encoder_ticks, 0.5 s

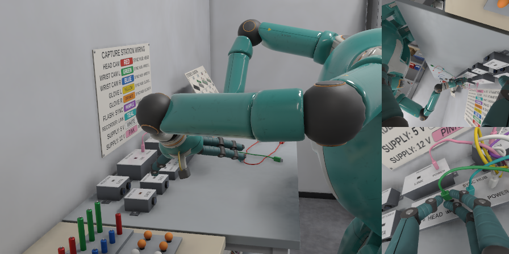R joints 116 41 -134 109 -163 57 71, 597 -144 872, 82 1 -57, -19 -94 -29, 5, tips 0 -13 145, 12 15 147, -12 3 145. L joints 48 86 -36 93 -43 81 24, 411 301 975, -14 -73 -66, 96 6 -27, 126, tips 0 101 126, 12 -102 129, -12 -102 128. Torso joints 462. Base. Camera 209 1140 1275, 24 -94 -24, -97 -24 -3
3371,2515,522,3292,199,2695,2852,5,0,-13,145,12,15,147,-12,3,145,2589,3024,1641,3111,1558,2974,2320,126,0,101,126,12,-102,129,-12,-102,128,462,0,0,2048

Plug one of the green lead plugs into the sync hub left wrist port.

3557,2610,522,3415,247,2736,2805,0,0,-9,144,12,9,144,-12,3,145,2553,3114,1755,3179,1606,2946,2310,126,0,103,125,12,-102,129,-12,-102,128,415,0,0,2048
